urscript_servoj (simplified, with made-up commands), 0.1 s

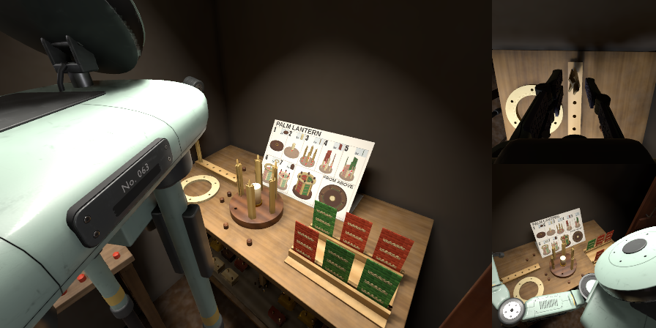R joints -54 105 83 82 89 99 92, 808 158 191, 11 19 -97, 86 -50 0, 34. Torso joints 612. Base. Camera -148 -327 631, 83 21 -52, 20 -98 -7
servoj([-0.9428, 1.8297, 1.4452, 1.4397, 1.5549, 1.7261, 1.6011])
rq_move(183)
set_torso([0.612])
set_base([0.000, 0.000, 0.0000])

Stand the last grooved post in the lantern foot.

servoj([-0.9510, 1.8020, 1.4679, 1.4666, 1.5754, 1.6972, 1.5848])
set_base([0.000, 0.000, -0.0001])
